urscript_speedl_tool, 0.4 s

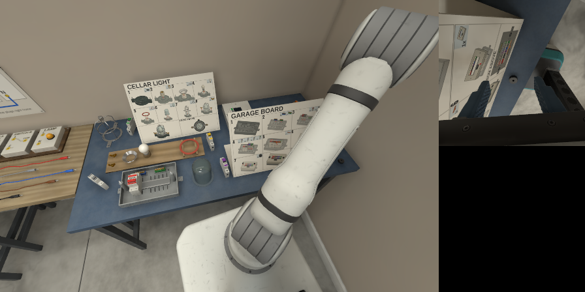R 408 588 480, -16 98 -14, 60 -2 -80, 62. Base. Head -19 53. Camera 758, 0 80 60, 100 0 0

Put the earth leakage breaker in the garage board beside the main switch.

speedl(in_tool([0.250, 0.045, -0.016, 0.01, -0.05, -0.15]), a=5)
rq_move(111)
set_base([0.000, 0.000, 0.000])
set_head([0.00, 0.00])
